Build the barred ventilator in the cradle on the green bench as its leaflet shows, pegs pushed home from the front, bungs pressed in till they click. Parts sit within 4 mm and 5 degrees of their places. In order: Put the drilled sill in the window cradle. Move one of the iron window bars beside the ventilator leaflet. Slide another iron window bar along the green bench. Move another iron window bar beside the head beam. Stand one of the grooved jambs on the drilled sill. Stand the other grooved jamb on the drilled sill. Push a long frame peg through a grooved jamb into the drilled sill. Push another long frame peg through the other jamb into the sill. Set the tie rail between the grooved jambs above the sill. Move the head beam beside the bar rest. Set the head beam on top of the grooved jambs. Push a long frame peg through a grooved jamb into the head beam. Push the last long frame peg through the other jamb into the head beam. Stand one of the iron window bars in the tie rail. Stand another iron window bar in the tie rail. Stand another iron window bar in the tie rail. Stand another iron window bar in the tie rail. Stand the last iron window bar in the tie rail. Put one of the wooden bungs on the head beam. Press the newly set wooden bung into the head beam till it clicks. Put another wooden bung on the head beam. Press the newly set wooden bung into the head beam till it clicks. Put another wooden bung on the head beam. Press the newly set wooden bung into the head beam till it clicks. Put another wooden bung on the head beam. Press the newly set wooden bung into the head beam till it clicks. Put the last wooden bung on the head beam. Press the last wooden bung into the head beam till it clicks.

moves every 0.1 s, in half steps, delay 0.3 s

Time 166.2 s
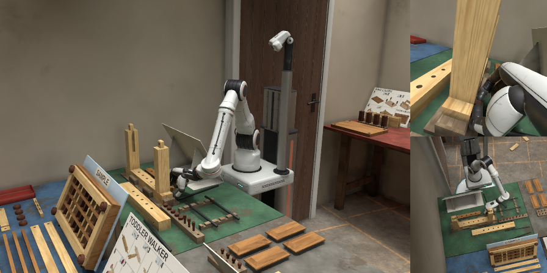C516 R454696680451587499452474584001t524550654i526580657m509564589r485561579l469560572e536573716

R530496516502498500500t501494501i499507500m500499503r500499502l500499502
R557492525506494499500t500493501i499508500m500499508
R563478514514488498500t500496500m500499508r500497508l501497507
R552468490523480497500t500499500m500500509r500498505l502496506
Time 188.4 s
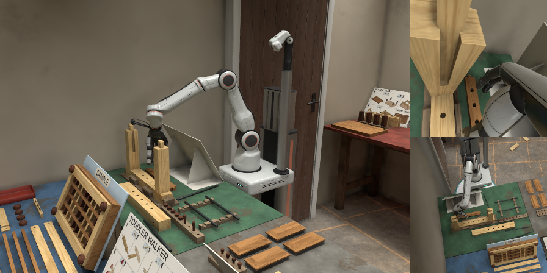C516 R425677745490596475510526596097t521508677i533626678m509627678r486557593l469556584e526565752

R521502480505524495500t500509500i500488500m500488500
R520504482505524495500t500509500i500495500m500490500
R520502482507524495500t500508500i500495500m500495500
R520502482507524495500t500503500m500497500
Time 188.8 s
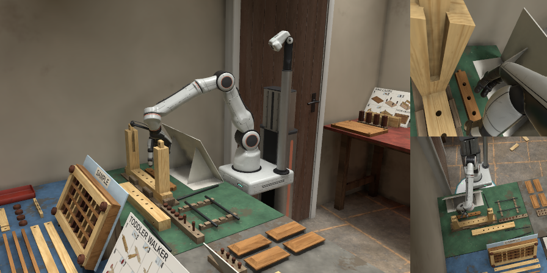C516 R430677740490598481529521593068t521521677i533610678m509611678r486557593l469556584e522567749

R521502478505524495500t500499500i500499500
R523504477505524495500t500505499i500497499m500496499r500500499l501500499
R523504475507524495500t500502500i500499500m501500500r500500501l501500500
R523504473507524495500t500501500m500501500
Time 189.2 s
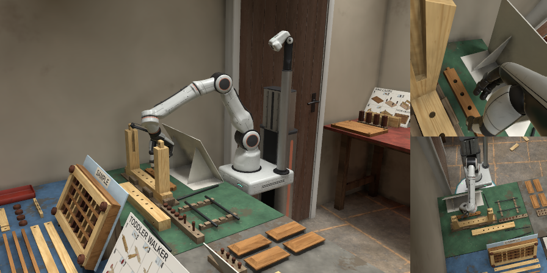C516 R434678736490599488547515587053t521529677i533603678m509603678r486557593l469556584e519569746

R519504476507524495500r500500501l500500501
R516504482507524495500
R511504489505524495500
R508504497503524494500
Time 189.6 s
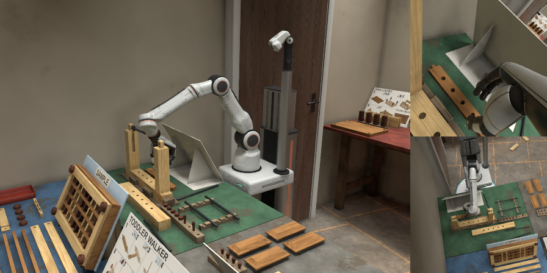C516 R439679731492600495563509577050t521531677i533603678m509602678r486557594l470556584e515571742

R504508502501524492500
R501514506499524492500
R499528508499518494500
R499536508498512496500
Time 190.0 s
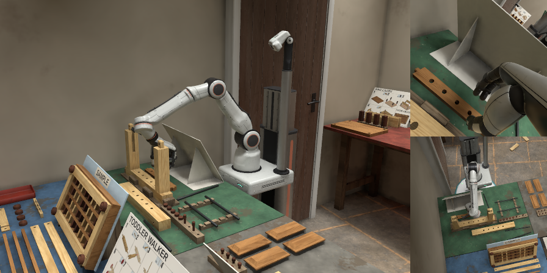C516 R441680729496600501576503565051t521531677i533603678m509603678r486557594l470556585e511575740

R501526506
R502506502498502500500
R502498500
hold
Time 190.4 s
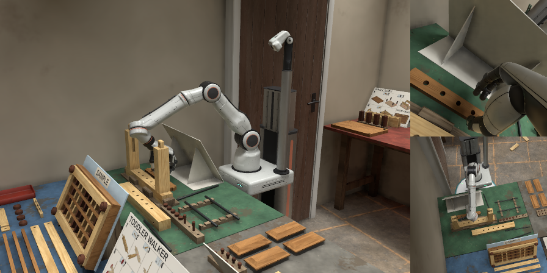C516 R441687730501600501584499554051t521531677i533603678m509603678r486557594l470556585e504579740

R500502502
R500526502
R500548502500500502500
R500550502
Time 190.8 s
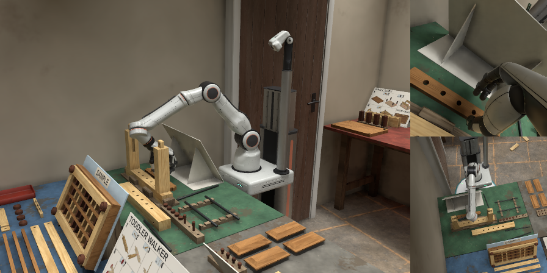C516 R441687730501600500584499554051t521531677i533603678m509603678r486557594l470556585e504580740

R502536502
R502518502
hold
hold
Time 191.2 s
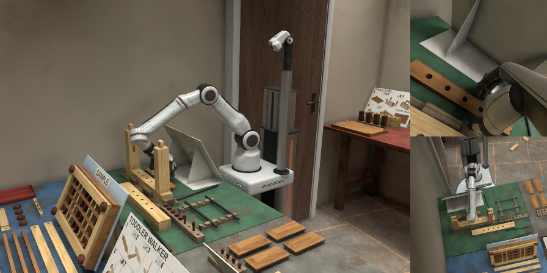C516 R441696731500600501584499554051t521531677i533603678m509603678r486557594l470556585e501582739

hold
Rt500505500i500495500m500495500
hold
Rt500505500i500495500m500495500
Rt500504500i500495500m500495500
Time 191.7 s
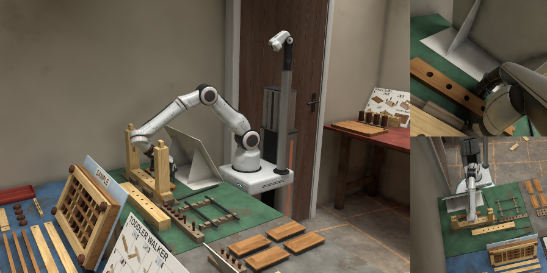C516 R441698731500600500584500554050t521531677i533602678m509602678r486557594l470556585e500583739

Rt500504500i500495500m500495500
Rt500499500i500499500m500499500
Rt501515496i499493498m500494497r500500498l500500498
Rt503531491i498486496m500487495r500500496l501500496
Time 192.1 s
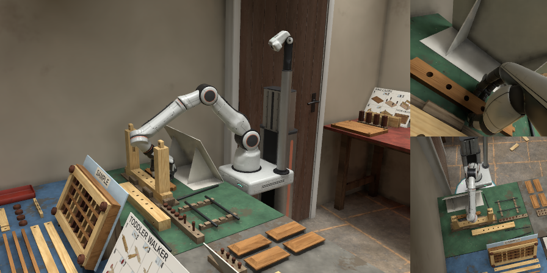C516 R441698731500600500584500554038t521537677i533596678m509596678r486557594l470556585e500583739

Rt504541485i498480493m499482492r500500496l501501496
Rr500500496l501501496
R502486500t504540485i498479493m499480492r500500496l501501496
R502464500r500500496
R506442497500496500500r499501496l500501497
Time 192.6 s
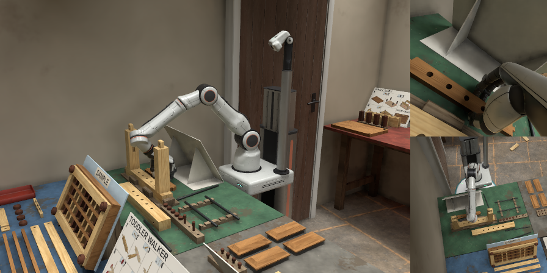C516 R441698731500600500584500554034t522540676i533594678m509594677r486557590l470556581e500583739

R520426488498492500500i497479494r499501496l500501497
R537428474496486500500
R553440458494476499500r500501496l500501497
R556452450494466497500
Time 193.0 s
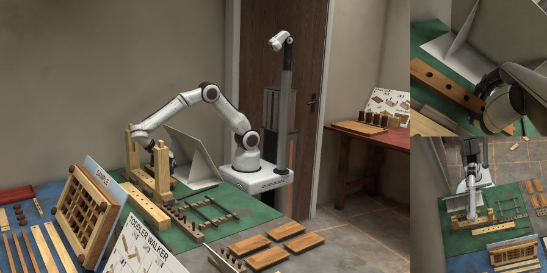C516 R442689730500600500583500556034t522540676i534594678m509594677r486558585l470558576e503580740

R548456453494464497500
R531462461494464497500r499502499l500501499
R520464466494464499500
R512464471494464499500
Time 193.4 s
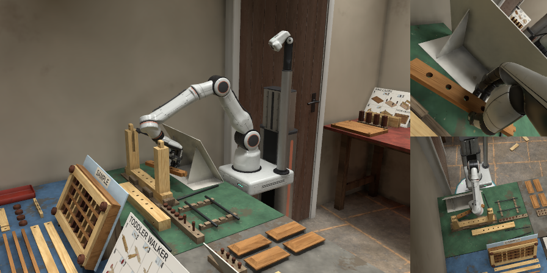C516 R452676720501600495569503572034t522540676i534594678m509594677r486559580l469559573e516572740

R505464476494464499500
R498468484496466502500
R493468489496464502500
R489468495496464503500
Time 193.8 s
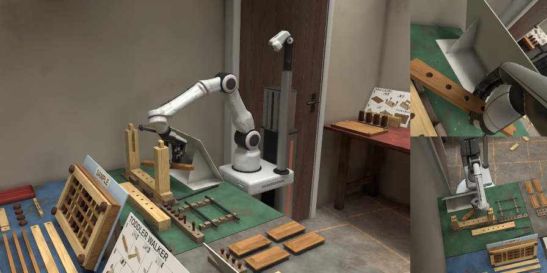C516 R456668712504599490544507590034t522540676i534594678m509594677r485560580l469560572e526567740

R484470500496464503500
R483468504496464503500
R481468506496464503500
R479468508496464503500
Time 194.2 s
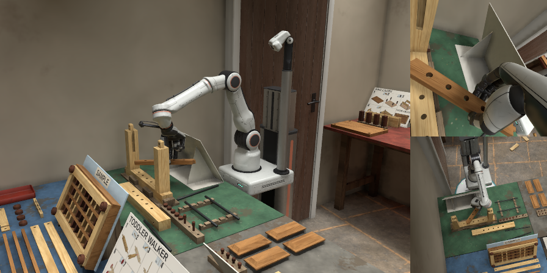C516 R453661710506599488517511598034t522540676i534594678m509594677r485560580l469560572e531565741

R477466509498464504500
R477466509498466504500
R477466509498466504500
R477464509496464503500
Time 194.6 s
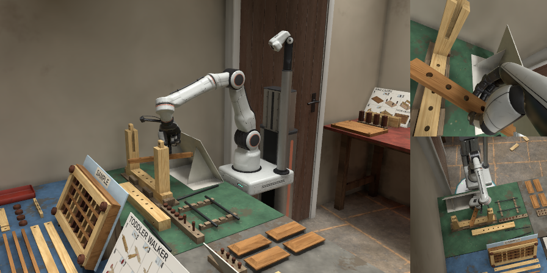C516 R449655712508599487489514598034t522540676i534594678m509594677r485560580l469560572e535563745

R479464509496464503500
R485470508498472504500
R494486503
R500496502500498502500
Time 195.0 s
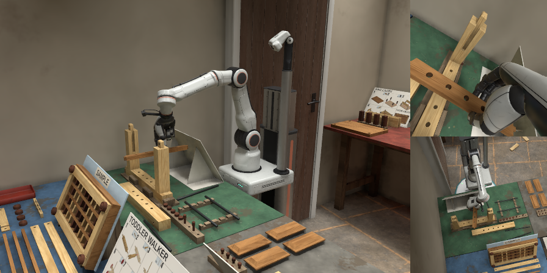C516 R444648713511598486466516593034t522540676i534594678m509594677r485560580l469560572e538562748

hold
hold
R492484503498484502500
R483468506496468502500
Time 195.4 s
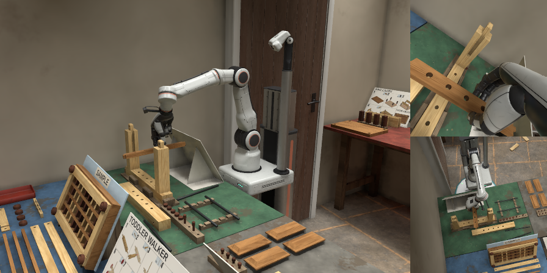C516 R442646714511599487457517589034t522540676i534594678m509594677r485560580l469560572e540561749

R481460508496464502500
R481460508498464504500
R481462506498464504500
R481460506498462504500
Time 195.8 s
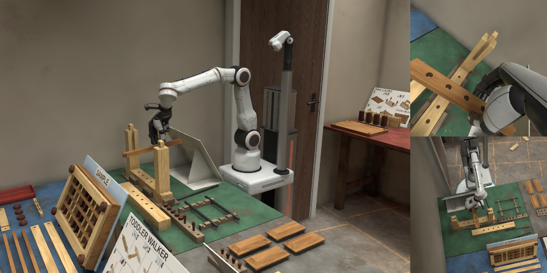C516 R440642714513598487444518581034t522540676i534594678m509594677r485560580l469560572e542561751

R481462506498464504500
R481462506498464504500
R481460506498464504500
R481462504498464504500
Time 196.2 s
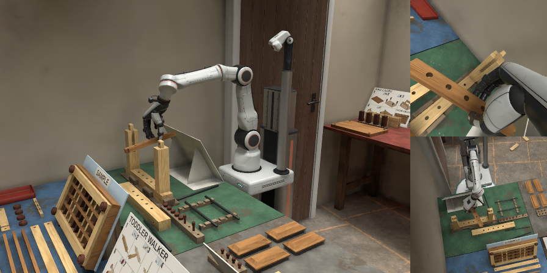C516 R436634715515598490423518562034t522540676i534594678m509594677r485560580l469560572e546560754

R481464504497464506500
R483466504497464506500
R485466504497464506500
R483468504497464506500
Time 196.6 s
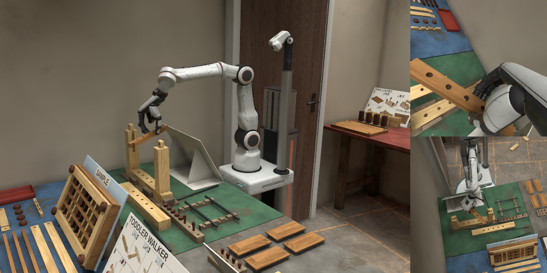C516 R431626716517598493409518537034t522540676i534594678m509594677r485560580l469560572e547560755

R483470504497466506500
R485472504497464508500
R488476503497464508500
R487478505497466508500
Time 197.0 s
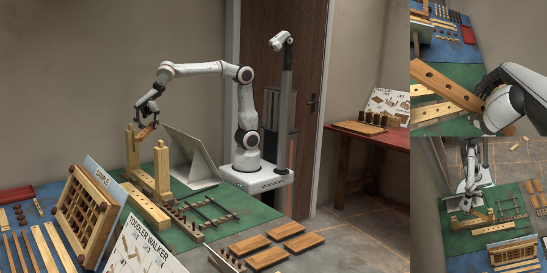C516 R427620717515599497402515510034t522540676i534594678m509594677r485560580l469560572e548560756

R488484503497466508500
R488488503497466510500
R488492503499464510500
R488498503499466510500
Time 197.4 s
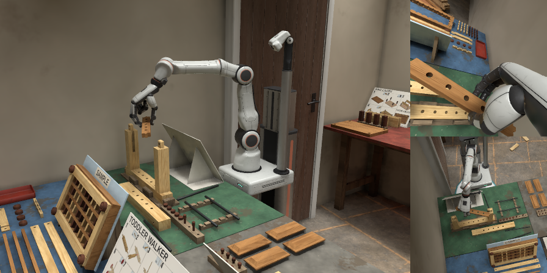C516 R424615718510599499402510483034t522540676i534594678m509594677r485560580l469560572e548560757

R488506503497466510500
R488512503497468510500t505540485i497478493m499481493r500501499
R494510503497480506500
hold
